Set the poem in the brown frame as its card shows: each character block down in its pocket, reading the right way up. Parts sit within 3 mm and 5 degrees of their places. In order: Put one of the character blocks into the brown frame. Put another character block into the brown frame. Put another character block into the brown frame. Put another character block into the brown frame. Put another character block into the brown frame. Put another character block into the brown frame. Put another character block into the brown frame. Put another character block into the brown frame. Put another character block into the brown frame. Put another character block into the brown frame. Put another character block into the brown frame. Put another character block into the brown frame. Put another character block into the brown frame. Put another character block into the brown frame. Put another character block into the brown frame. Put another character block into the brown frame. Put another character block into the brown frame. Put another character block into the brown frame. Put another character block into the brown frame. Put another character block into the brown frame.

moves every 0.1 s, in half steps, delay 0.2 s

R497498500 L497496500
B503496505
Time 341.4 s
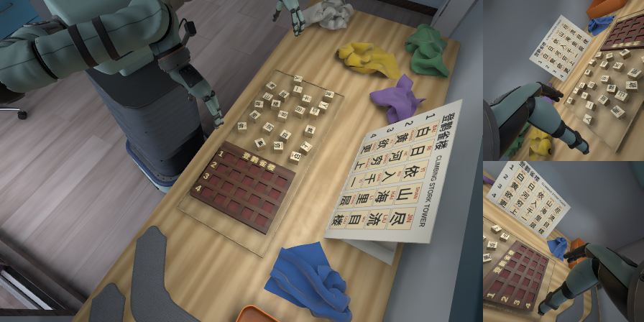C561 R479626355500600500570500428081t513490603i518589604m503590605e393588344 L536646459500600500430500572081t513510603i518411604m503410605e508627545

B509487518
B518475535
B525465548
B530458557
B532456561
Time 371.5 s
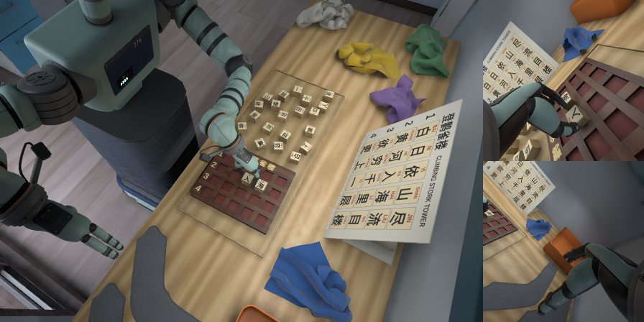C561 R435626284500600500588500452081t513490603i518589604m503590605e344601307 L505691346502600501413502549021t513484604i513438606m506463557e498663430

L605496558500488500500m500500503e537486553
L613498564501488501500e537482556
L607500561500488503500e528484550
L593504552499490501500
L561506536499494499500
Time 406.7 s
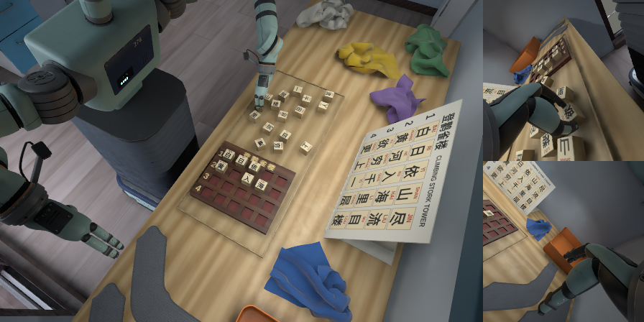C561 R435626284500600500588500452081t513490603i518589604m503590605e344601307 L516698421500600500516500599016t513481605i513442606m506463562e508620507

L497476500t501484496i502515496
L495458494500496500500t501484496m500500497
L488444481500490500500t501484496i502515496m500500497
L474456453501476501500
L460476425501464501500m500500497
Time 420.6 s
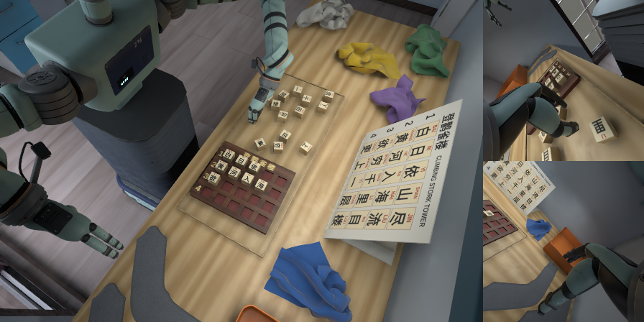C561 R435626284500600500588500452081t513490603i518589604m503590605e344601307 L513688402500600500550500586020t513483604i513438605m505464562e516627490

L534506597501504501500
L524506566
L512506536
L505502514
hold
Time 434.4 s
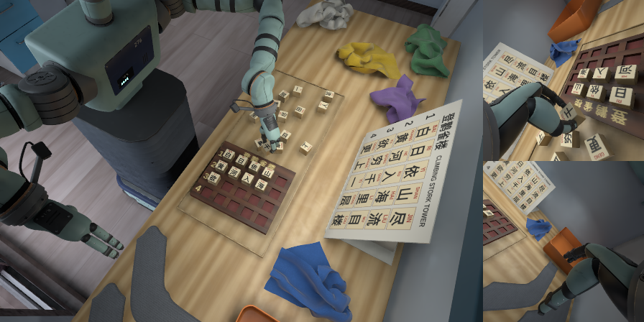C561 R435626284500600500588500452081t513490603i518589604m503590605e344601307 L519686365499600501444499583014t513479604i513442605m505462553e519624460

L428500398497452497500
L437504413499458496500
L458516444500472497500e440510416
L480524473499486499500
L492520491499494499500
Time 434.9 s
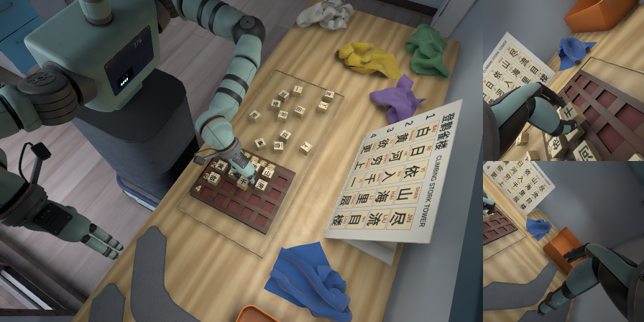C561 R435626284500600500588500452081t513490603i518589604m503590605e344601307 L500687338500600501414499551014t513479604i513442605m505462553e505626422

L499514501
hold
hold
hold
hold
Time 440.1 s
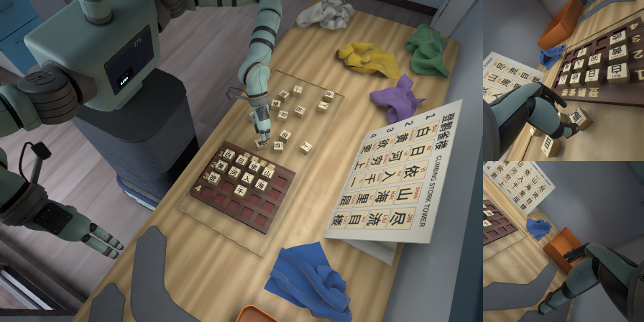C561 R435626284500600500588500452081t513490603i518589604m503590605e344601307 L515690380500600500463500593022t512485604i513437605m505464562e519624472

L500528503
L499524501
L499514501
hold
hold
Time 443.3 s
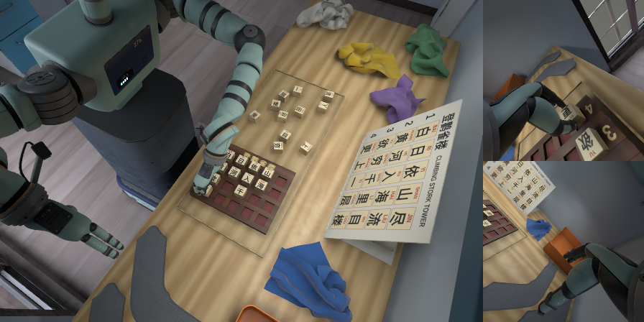C561 R435626284500600500588500452081t513490603i518589604m503590605e344601307 L473692336500600500547500588014t513480604i512443605m506463553e505634424

hold
hold
L498496504
hold
hold
L500498503
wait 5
L498498504500502500500
L498502504
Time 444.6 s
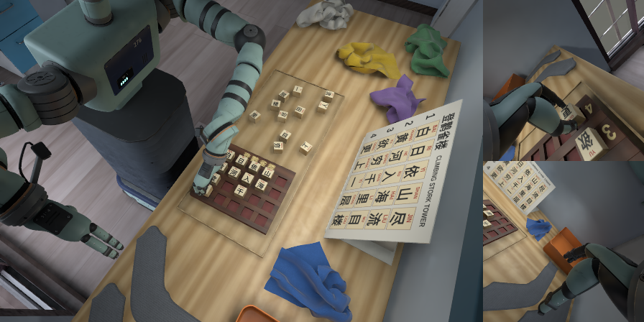C561 R435626284500600500588500452081t513490603i518589604m503590605e344601307 L473692336500600500547500588014t513480604i512443605m506463553e506634424

L500506503
L500508503
L498510504
L497510503
L499508501
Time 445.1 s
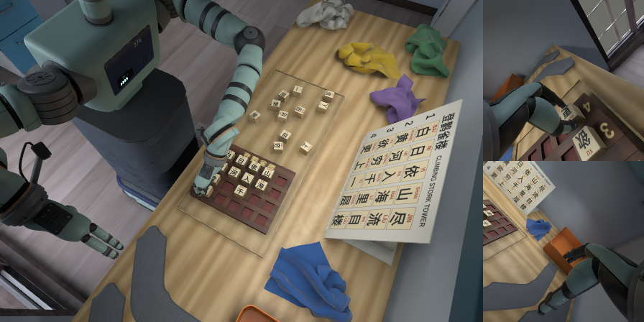C561 R435626284500600500588500452081t513490603i518589604m503590605e344601307 L473694336500600500548500588014t513480604i512443605m506463553e505635424

L500500503
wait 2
Lt501488497i502512497
Lt500496499i500504499
L500494503t500501500i500499500
Lt500501500i500499500
Lt500502500i500499500
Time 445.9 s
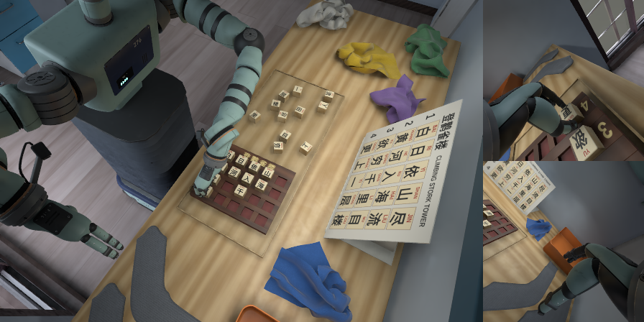C561 R435626284500600500588500452081t513490603i518589604m503590605e344601307 L473696336500600500548500588015t513480604i512442605m506463553e505636424

L497496503t500502500i500498500
L497492503t500503500i500498500
L499490501t500502500
L500486503t500501500i500499500m500501504
L498480504m500501506
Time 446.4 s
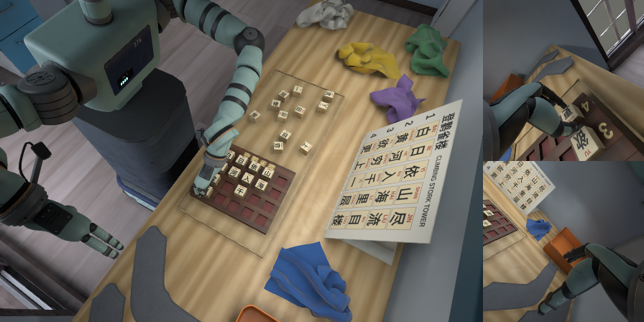C561 R435626284500600500588500452081t513490603i518589604m503590605e344601307 L473695336500600500548500588020t513483604i512439605m506463553e505636424

L498468504m500501506
L500460503m500500505
L503466511i501500500m500500504
L506480524501502501500m500500502
L517486553501504501500m500500502e526488542
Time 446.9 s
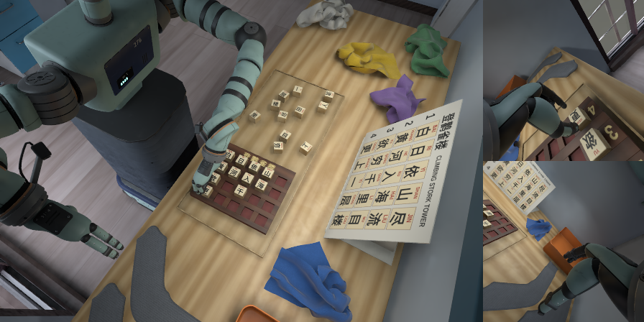C561 R435626284500600500588500452081t513490603i518589604m503590605e344601307 L473688336500600500548500588020t512484604i512438605m506464560e506632425

L526488583500504500500e539486570
L534488606500506500500e543490595
L536488617500506500500e538492607
L539488620501506501500e529492615
L539488620501506501500
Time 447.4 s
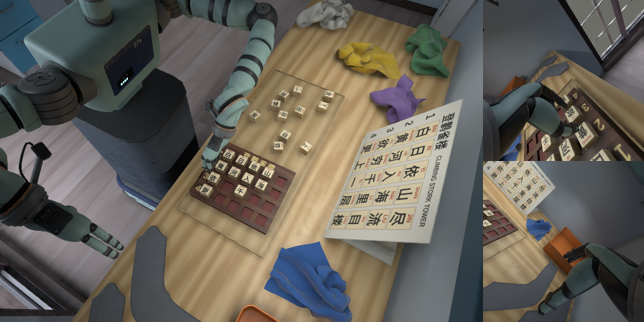C561 R435626284500600500588500452081t513490603i518589604m503590605e344601307 L480685356500600499551500586020t512484604i513438605m506464563e515628441

L538488621503506500500
L538490621503506500500
L541490621501508501500
L541490621501508501500
L539490623503506500500
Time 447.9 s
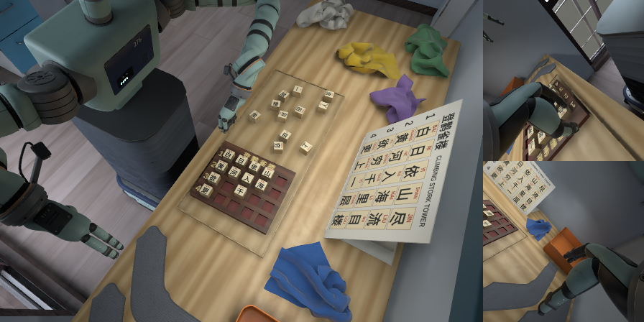C561 R435626284500600500588500452081t513490603i518589604m503590605e344601307 L491682389500600499555501583020t512484604i513438605m506464563e519626474

L538490618503506500500
L535490610501506501500
L530490596501506501500
L521494563
L512496533
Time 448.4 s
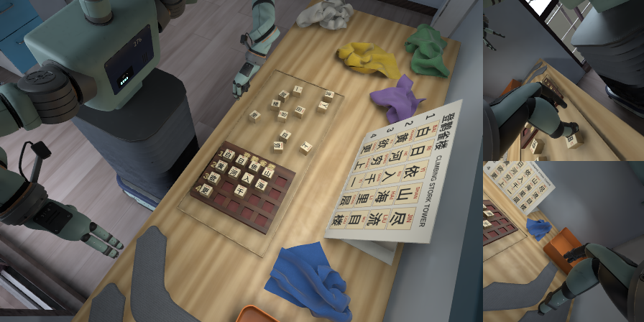C561 R435626284500600500588500452081t513490603i518589604m503590605e344601307 L501680420500600498560501580020t512484604i513438605m506464563e508621505

L505498514
hold
hold
hold
hold
hold
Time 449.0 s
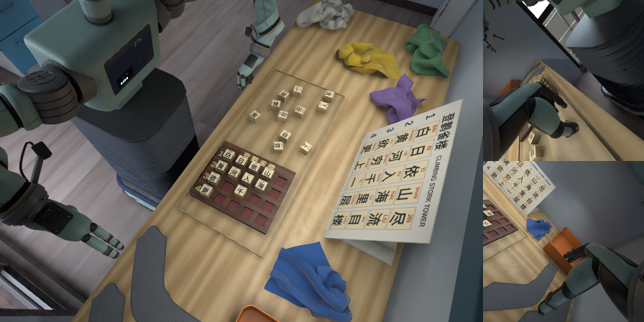C561 R435626284500600500588500452081t513490603i518589604m503590605e344601307 L503679426500600499561500579020t512484604i513438605m506464563e504618512

L497498500
hold
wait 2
B503500495
B512500481
B522501466
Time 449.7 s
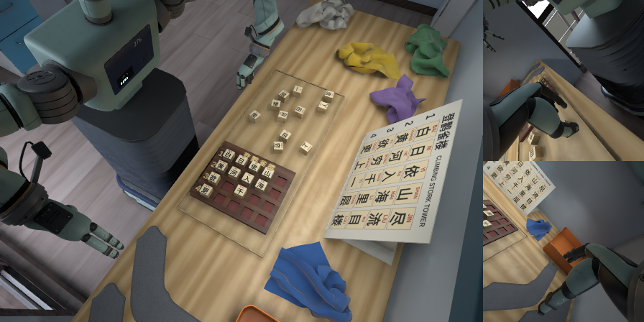C561 R435626284500600500588500452081t513490603i518589604m503590605e344601307 L503679426500600499561500579020t512484604i513438605m506464563e504618512

B526501461
B521501469
B510501485
L488490508
hold
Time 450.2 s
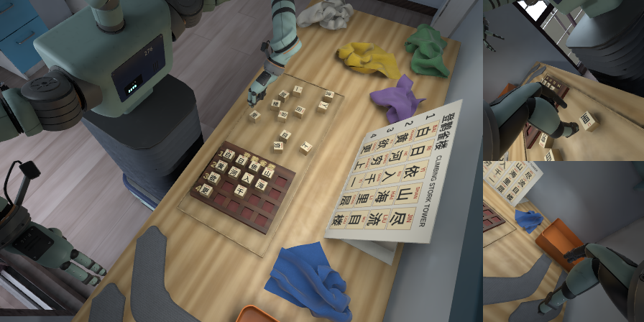C561 R430627274499600500582501442081t513490603i518589604m503590605e340601308 L513680408499600500569501572020t512484604i513438605m506464563e521618495

hold
hold
L507502496501500501500
hold
hold
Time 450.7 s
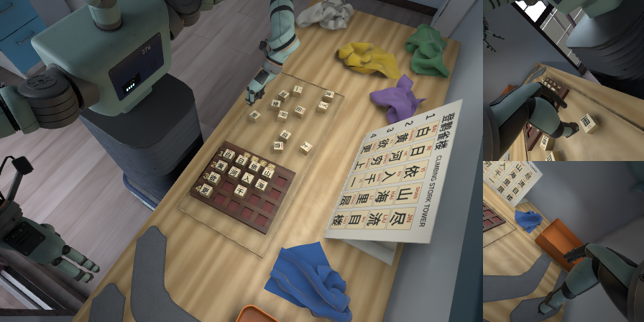C561 R428626276500600500582500442081t513490603i518589604m503590605e340601309 L512680409500600500569500572020t512484604i513438605m506464563e522618494

hold
hold
L500510500t500501500i500498500
L500526500
L499538501
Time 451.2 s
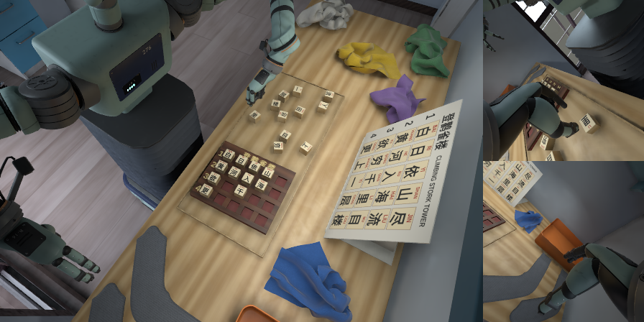C561 R428626276500600500582500442081t513490603i518589604m503590605e340601309 L512680409500600500569500572020t512484604i513438605m506464563e522618494

L497540500
L497530500
L499516501
L499506501
hold
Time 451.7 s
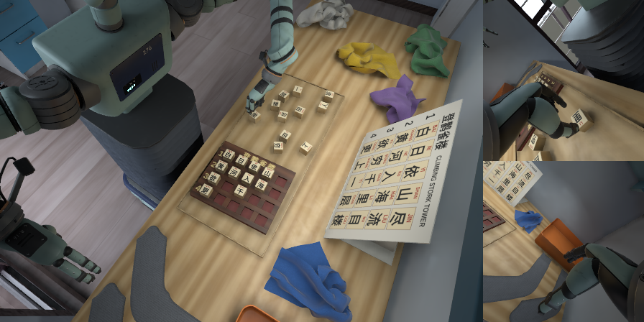C561 R428626276500600500582500442081t513490603i518589604m503590605e340601309 L511689409500600500570500572022t512485604i513436605m506464563e523623493

hold
hold
L500506503
L500516503
L499524501
L499528501
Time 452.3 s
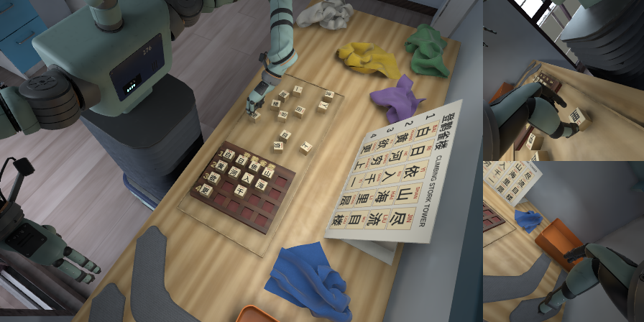C561 R428626276500600500582500442081t513490603i518589604m503590605e340601309 L512691409500600500569500572022t512485604i513436605m506464563e523624492

L499522501
L499514501
L499506501
hold
hold
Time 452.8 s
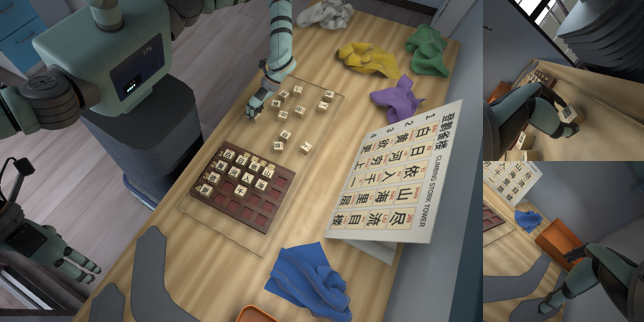C561 R428626276500600500582500442081t513490603i518589604m503590605e340601309 L512697409500600500569500572022t512485604i513436605m506464563e524628492

L499498501t500495500i500505500
L499500501
Lt500495500i500505500
Lt500496500i500506500
L499494501t500498499i500504499
L499492501t501492498i501509497m500500498
